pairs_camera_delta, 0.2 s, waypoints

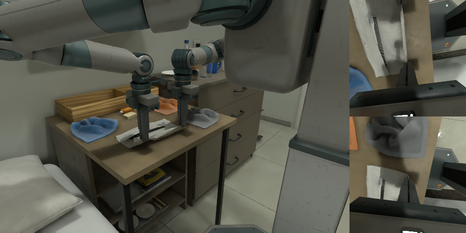R 33 28 904, 1 93 37, 69 26 -67, 2. L -110 75 788, 1 93 37, 70 26 -67, 2. Base. Camera 1160, -1 -93 -37

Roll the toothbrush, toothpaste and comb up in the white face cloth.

R: position x=+8 y=+22 z=+3 rotation rx=+0.0 ry=-2.0 rz=-0.3 grip=+2 | L: position x=+14 y=+23 z=-2 rotation rx=+0.0 ry=-1.8 rz=-0.8 grip=+2 | base forward=+0 left=+0 turn_left=+0.0
